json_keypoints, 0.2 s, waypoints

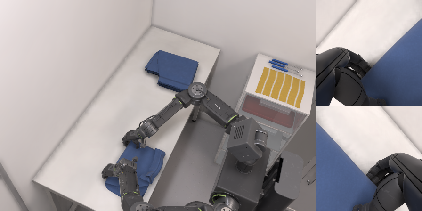R 580 -65 837, -8 0 -100, 99 10 -8, 46, tips 12 8 104, 18 67 105, 3 67 105, -10 68 102, -22 69 93. L 581 124 836, -9 0 -100, -99 11 9, 46, tips 13 -8 104, 18 -68 105, 4 -67 105, -11 -67 102, -23 -69 92. Base. Camera 211 752 2268, 19 -61 -77, -91 -39 9
{"right": {"points": [590.0, -64.8, 956.1, 547.2, -68.3, 839.3, 612.6, -61.7, 833.7], "thumb": [12.0, 8.3, 104.5], "index": [17.5, 66.8, 105.2], "middle": [3.2, 67.0, 105.2], "ring": [-10.1, 67.8, 102.3], "little": [-22.5, 69.0, 93.3]}, "left": {"points": [591.3, 124.0, 955.8, 547.7, 127.8, 839.2, 613.3, 120.4, 833.3], "thumb": [12.7, -8.4, 104.3], "index": [17.7, -67.6, 105.4], "middle": [3.6, -66.8, 105.1], "ring": [-10.6, -67.3, 102.1], "little": [-23.0, -68.6, 91.9]}, "base": [0.0, 0.0, 0.000]}

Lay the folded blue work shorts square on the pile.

{"right": {"points": [585.8, -65.7, 955.4, 547.7, -68.9, 838.2, 604.3, -63.2, 833.5], "thumb": [13.0, 13.3, 104.5], "index": [17.5, 61.8, 105.2], "middle": [3.2, 62.0, 105.2], "ring": [-10.1, 62.8, 102.3], "little": [-23.3, 75.1, 91.4]}, "left": {"points": [587.6, 124.3, 955.1, 548.8, 127.5, 838.0, 605.4, 121.2, 833.0], "thumb": [12.7, -13.4, 104.3], "index": [17.7, -62.6, 105.4], "middle": [3.6, -61.8, 105.1], "ring": [-10.6, -62.3, 102.1], "little": [-23.0, -64.6, 91.9]}, "base": [0.2, 0.1, 0.000]}
